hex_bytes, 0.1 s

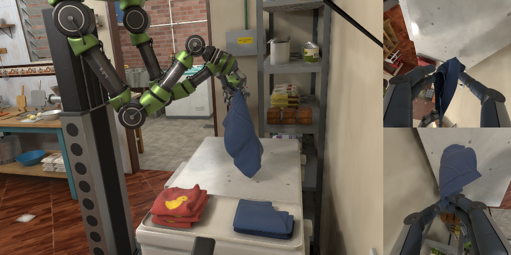R 160 233 1149, 40 90 19, -86 29 42, 0, tips 0 -9 145, 12 6 147, -12 4 147. L 176 329 1354, -17 75 -64, 98 15 -8, 44, tips 0 31 146, 12 -30 146, -12 -30 146. Base. Camera 598, -3 30 95, 100 9 0

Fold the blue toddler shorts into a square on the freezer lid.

80A806801820807793FFF8008008008008008008008008007C67E682A8207C2822A50800800800800800800800800800800800800
